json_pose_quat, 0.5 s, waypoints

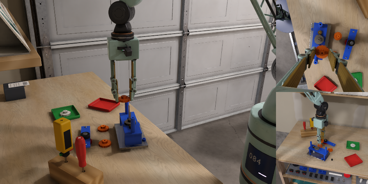R 515 -413 1053, 0 0 -100, 96 -29 0, 48. Camera 932 542 1482, -42 -83 -37, -89 45 0
{"arm": {"position": [0.515, -0.413, 1.053], "rotation": [0.002, 0.802, 0.597, 0.000], "gripper": 0.048}}

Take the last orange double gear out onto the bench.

{"arm": {"position": [0.599, -0.436, 0.989], "rotation": [-0.001, 0.802, 0.597, 0.001], "gripper": 0.036}}
